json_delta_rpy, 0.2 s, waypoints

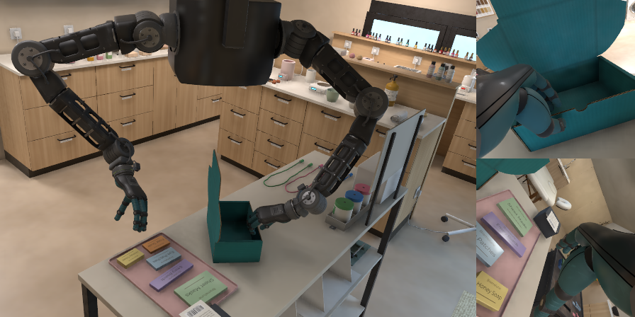R 277 -322 1023, 39 -26 -88, 81 56 20, 96, tips 15 -12 123, 21 106 124, 4 106 125, -13 107 122. L 268 100 950, -38 -15 -91, 8 98 -19, 20, tips 15 -31 124, 21 -65 125, 4 -66 125, -12 -65 121. Base. Camera 1311 -389 1770, -84 31 -45, 30 95 11

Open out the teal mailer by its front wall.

{"right": {"position": {"x": 0.0, "y": -0.1, "z": 0.1}, "thumb": {"thumb_x": -0.1, "thumb_y": 0.1, "thumb_z": 0.0}, "index": {"index_x": 0.0, "index_y": -0.1, "index_z": 0.0}, "middle": {"middle_x": 0.0, "middle_y": -0.1, "middle_z": 0.0}, "ring": {"ring_x": 0.0, "ring_y": -0.1, "ring_z": 0.0}}, "left": {"position": {"x": -2.9, "y": -0.6, "z": -17.0}, "rotation": {"roll": 0.0, "pitch": 0.0, "yaw": -0.2}, "grip": 0.16, "thumb": {"thumb_x": 0.0, "thumb_y": -2.0, "thumb_z": 1.0}, "index": {"index_x": 0.0, "index_y": 2.2, "index_z": 0.3}, "middle": {"middle_x": 0.0, "middle_y": 4.0, "middle_z": 1.0}, "ring": {"ring_x": 0.0, "ring_y": 4.1, "ring_z": 0.0}}, "base": {"forward": -0.1, "left": 0.2, "turn_left": 0.0}}
